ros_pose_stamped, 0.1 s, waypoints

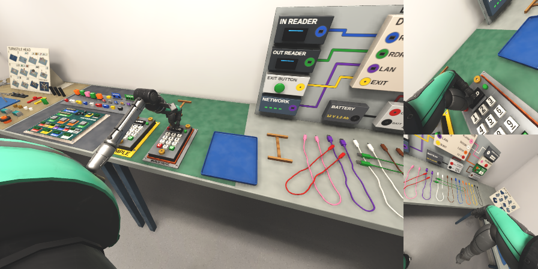R 287 -399 363, -1 1 -100, 94 -34 -1, 96, tips 15 -12 123, 21 106 124, 4 106 125, -13 107 122, -28 104 102. L 530 476 59, 1 0 -100, -100 0 -1, 0, tips 8 -44 123, 19 -48 125, 6 -43 74, -10 -40 65, -21 -39 59. Base. Camera 94 45 507, 64 43 -64, 54 -84 -3
right_pose: {position: {x: 0.2867, y: -0.3992, z: 0.3626}, orientation: {x: -0.817, y: -0.576, z: 0.001, w: 0.005}}
right_gripper: {position: 0.0960}
right_thumb: {thumb_x: 0.0150, thumb_y: -0.0120, thumb_z: 0.1231}
right_index: {index_x: 0.0211, index_y: 0.1057, index_z: 0.1242}
right_middle: {middle_x: 0.0040, middle_y: 0.1063, middle_z: 0.1253}
right_ring: {ring_x: -0.0125, ring_y: 0.1067, ring_z: 0.1216}
right_little: {little_x: -0.0281, little_y: 0.1044, little_z: 0.1022}
left_pose: {position: {x: 0.5300, y: 0.4760, z: 0.0585}, orientation: {x: -0.709, y: 0.706, z: -0.004, w: 0.004}}
left_gripper: {position: 0.0000}
left_thumb: {thumb_x: 0.0083, thumb_y: -0.0439, thumb_z: 0.1227}
left_index: {index_x: 0.0186, index_y: -0.0479, index_z: 0.1247}
left_middle: {middle_x: 0.0062, middle_y: -0.0431, middle_z: 0.0737}
left_ring: {ring_x: -0.0095, ring_y: -0.0403, ring_z: 0.0654}
left_little: {little_x: -0.0214, little_y: -0.0392, little_z: 0.0589}
base: {forward: 0.0000, left: 0.0000, turn_left: 0.000}

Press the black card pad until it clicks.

right_pose: {position: {x: 0.2885, y: -0.3981, z: 0.3625}, orientation: {x: -0.816, y: -0.578, z: 0.006, w: 0.005}}
left_pose: {position: {x: 0.5302, y: 0.4760, z: 0.0506}, orientation: {x: -0.708, y: 0.706, z: -0.003, w: 0.000}}
left_thumb: {thumb_x: 0.0137, thumb_y: -0.0449, thumb_z: 0.1228}
left_index: {index_x: 0.0189, index_y: -0.0493, index_z: 0.1249}
left_middle: {middle_x: 0.0062, middle_y: -0.0432, middle_z: 0.0733}
left_ring: {ring_x: -0.0096, ring_y: -0.0403, ring_z: 0.0658}
left_little: {little_x: -0.0212, little_y: -0.0392, little_z: 0.0590}
base: {forward: 0.0001, left: 0.0005, turn_left: 0.000}
